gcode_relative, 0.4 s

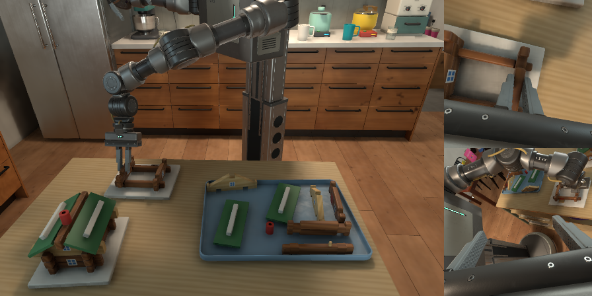R 420 -160 521, -15 79 -59, 92 -11 -38, 110. L 659 143 67, 28 33 -90, 76 -65 0, 15. Base. Camera 877 1036 639, -50 -70 -51, -81 58 -2

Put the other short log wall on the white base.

T2 G91 G1 X-0.5 Y0.4 Z-7.5 A0.0 B0.0 C0.0 S0.0
